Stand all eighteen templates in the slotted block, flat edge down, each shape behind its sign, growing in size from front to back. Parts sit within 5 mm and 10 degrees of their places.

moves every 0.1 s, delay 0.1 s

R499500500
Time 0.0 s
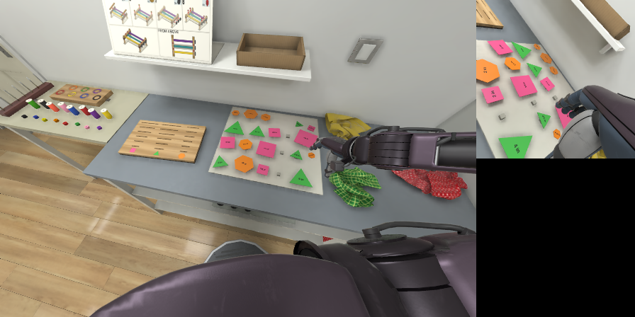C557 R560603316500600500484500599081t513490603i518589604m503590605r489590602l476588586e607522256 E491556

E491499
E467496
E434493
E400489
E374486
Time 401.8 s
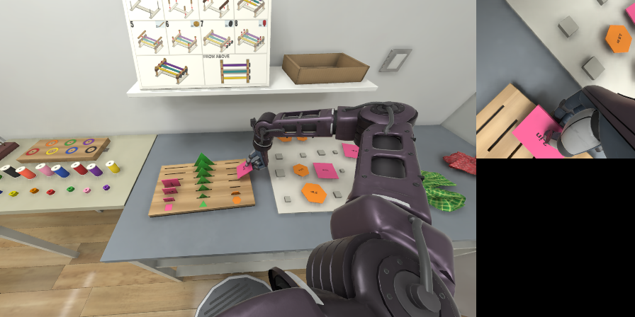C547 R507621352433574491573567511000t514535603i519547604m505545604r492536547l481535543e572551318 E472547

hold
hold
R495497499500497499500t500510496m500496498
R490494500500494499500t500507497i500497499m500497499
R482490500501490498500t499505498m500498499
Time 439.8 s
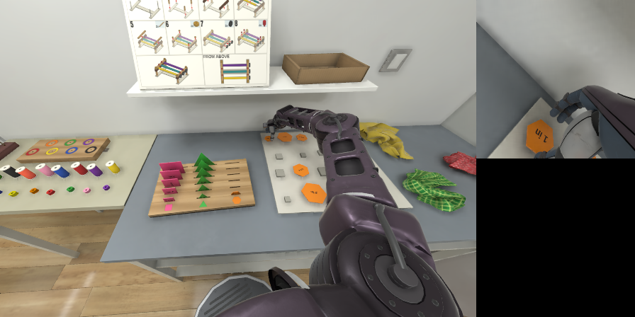C547 R538629410500600502487498599047t512509604i520569605m505570605r492534556l482533550e557562325 E472547

R498509499
R498509498
R499507498
R499504498
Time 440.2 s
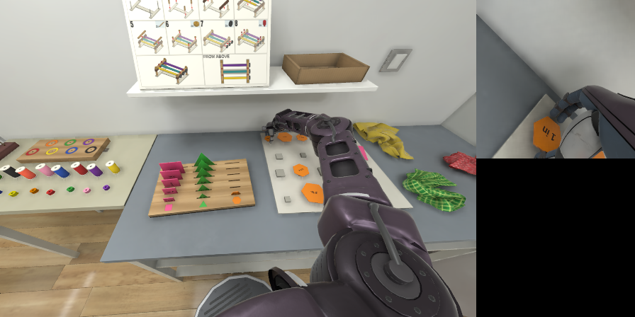C547 R537633410500600502488498599047t512509604i520569605m505570605r492534556l482533550e555565325 E472547

hold
R500500499
Rt500506500i500495500m500495500
hold
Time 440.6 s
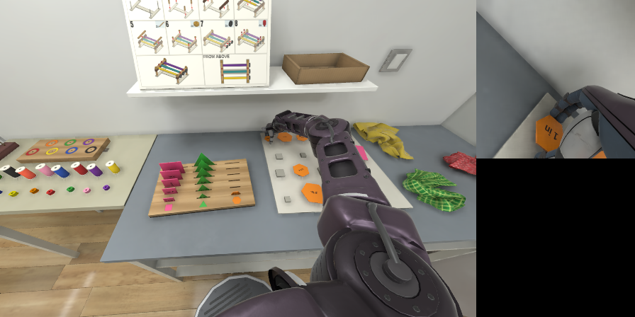C547 R537634410500600502487498599047t512510604i520569605m505570605r492534556l482533550e554566325 E472547

Ri500495500m500495500
Rt500501500i500495500m500495500
Rt500502500i500499500m500499500
Rt501507499i499498500m500498499r500500498l500500499
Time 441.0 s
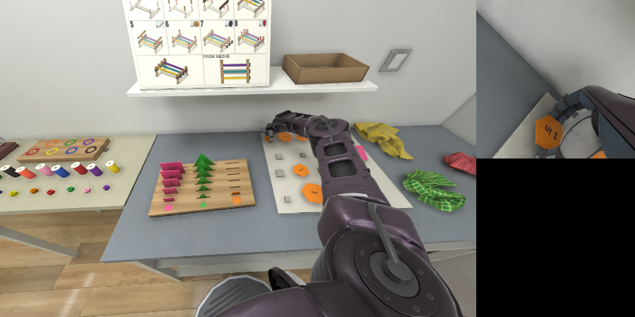C547 R537634410500600502488498599039t512513605i520564605m505564605r492534556l482533550e554566325 E472547

Rt501509499l501500498
Rt501509499i500497500m500497499r500500497
Rt500506499i500496499m500496499l501500498
Ri500496500m500496500r500500498l500500498
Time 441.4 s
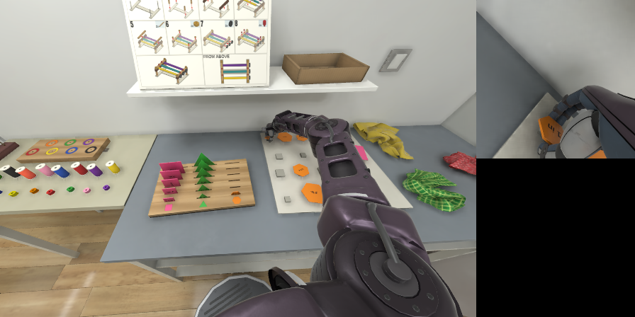C547 R537634410500600502487498599029t513520604i520562605m505563604r492534553l483533548e554566325 E472547

Rt500503500i500496500m500496500r500500498l500500498
Rt500503500i500497500r500500498l500500498
Rt500503500i500496500m500497500r500500498
Rt500503500m500497500r500501498l500501498
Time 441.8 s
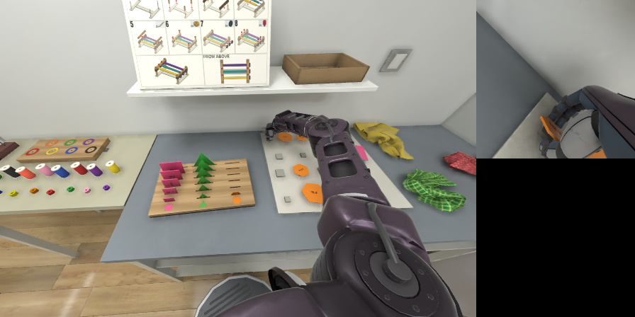C547 R537634410500600502488498599022t513524603i520560605m505559604r492533551l482533546e554566325 E472547

R499499499t500503499i500495499m500496499
R499499500
R499499501t500499500i500498499m500499500r500500501l500500501
R499498502t500494501i500504500m500504501r500499502l500499503
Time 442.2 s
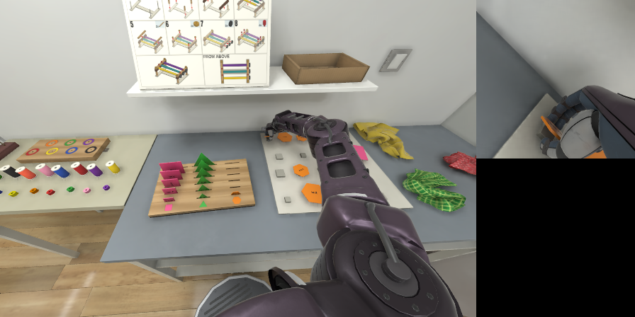C547 R537634410500600502487498599019t513525603i520557605m505556604r492534549l482534544e553566325 E472547

Rt499490501i500507500m500508501r500499505
R499499501t500491501i500507501l501498503
Rt500492500i500506500m500506500r500501503l501499502
Rr500500502
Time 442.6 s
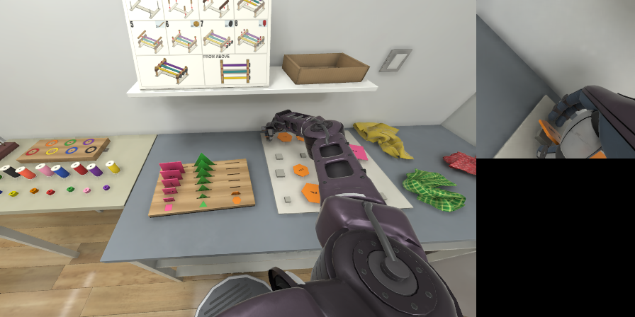C547 R537634411500600502487498599035t513516604i520563605m505563605r492533554l482532548e552567326 E472547

Ri500502500m500502500r500500501
Rt500497500i500503500m500503500l500501501
hold
R500499498
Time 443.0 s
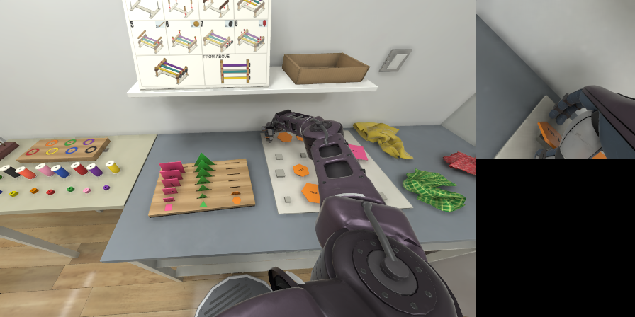C547 R537634412500600502487498599042t513512604i520567605m505567605r492533555l482532549e551568326 E472547

Rl500500501
Rt500498500i500502500m500502500
hold
R500498497t500496500i500504500m500504500
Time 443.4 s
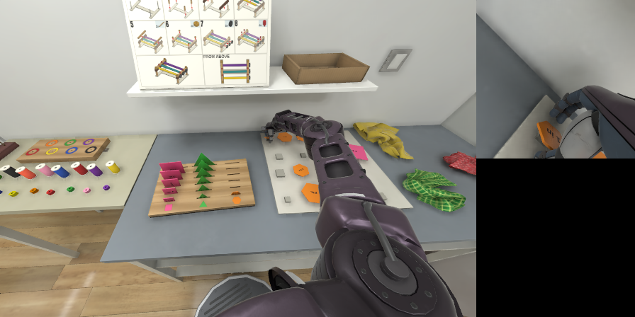C547 R537634411500600502487498599046t513510604i520569605m505569605r492533555l482532550e552568326 E472547

hold
R500499496
hold
hold
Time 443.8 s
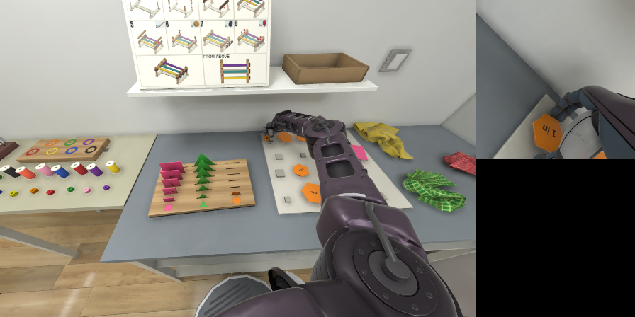C547 R537634411500600502487498599053t513507604i520572605m505572605r492533555l482532550e552567325 E472547

hold
hold
hold
R500498498
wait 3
R497498499501495500500t500505500i500498500m500498500
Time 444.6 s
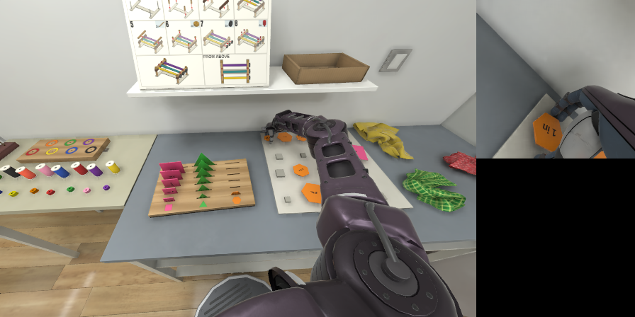C547 R537634411500600502488498599053t513507604i520572605m505572605r492533555l482532550e553567325 E472547

R497498499501493500500t500509500i500495500m500496500r500501498l500500498e502509499
R499498499500495500500t500504500i500498500m500499500r500501500l500501500
Rt500499500i500499500m500499500r500500501
Rl500500501
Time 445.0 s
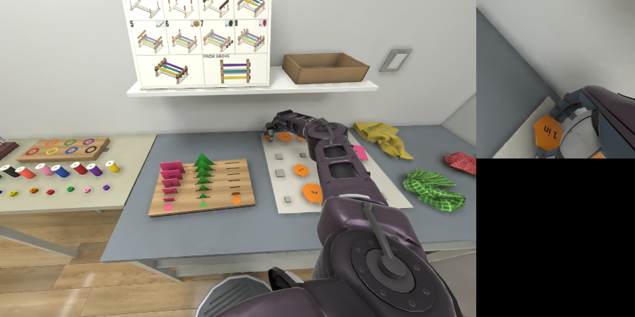C547 R537634411500600502481498598044t513513604i520569605m505569605r492534554l482533549e554568325 E472547

hold
R499499498
hold
hold
R499499498500499500500t500505500i500495500m500495500e502506497
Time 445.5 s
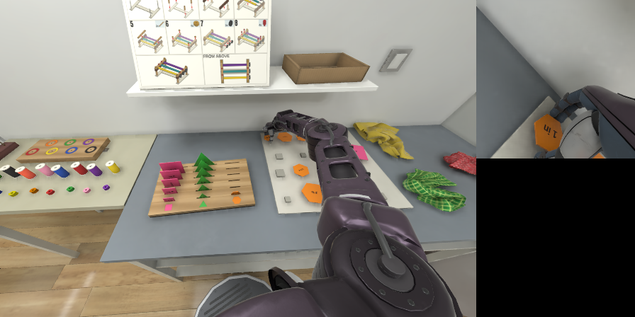C547 R537634411500600502481498598047t513510604i520569605m505570605r492533556l482533550e553568325 E472547

Re503508496
R499499497t500505500i500495500m500495500
Rt500504500i500495500m500495500
Rt500499500i500495500m500501500
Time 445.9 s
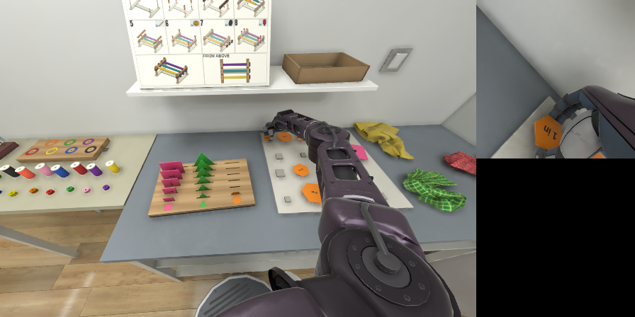C547 R536633411500600502480498598040t513513604i520565605m505565605r492533556l482533550e554570324 E472547

R500499499t500503500i500499500m500499500r500500499
R500499499501500500500t500507499m500498499r500500498l501500498
Rt501508499r500500497
Ri499497499m500497499
